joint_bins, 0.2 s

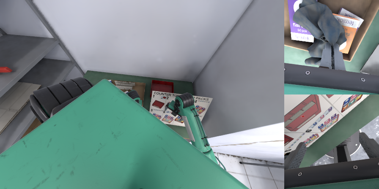R joints 24 5 -52 106 24 -115 60, 422 23 1010, 0 0 -100, 0 -100 0, 110. L joints -18 30 -14 117 22 -90 64, 322 302 879, 1 1 -100, 64 -77 0, 3. Torso joints 882. Base. Camera 104 44 1658, 40 34 -85, 64 -77 0

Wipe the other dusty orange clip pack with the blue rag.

128 128 128 128 128 128 128 255 128 128 128 128 128 128 128 1 128 128 128 128
